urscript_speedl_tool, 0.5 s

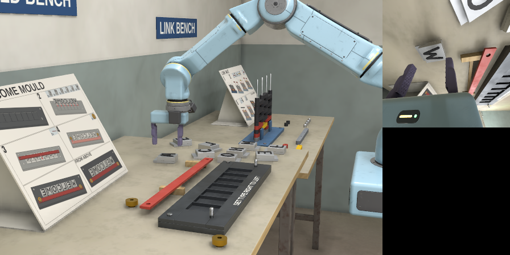R -39 320 1418, 0 100 0, 98 0 -22, 64. Camera 383, 0 19 98, 100 0 0

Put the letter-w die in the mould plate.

speedl(in_tool([0.002, -0.003, 0.023, 0.00, 0.00, -0.03]), a=5)
rq_move(28)
